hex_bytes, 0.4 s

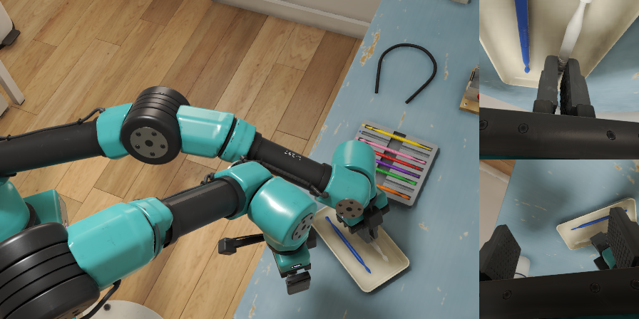R -18 1033 433, 0 100 0, -28 0 96, 94. L 146 1204 562, 17 94 -29, 86 0 52, 8. Camera 1249, -9 84 53, 99 10 0

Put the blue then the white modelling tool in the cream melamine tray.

7FF8028008008008000008418008B5800800800F59
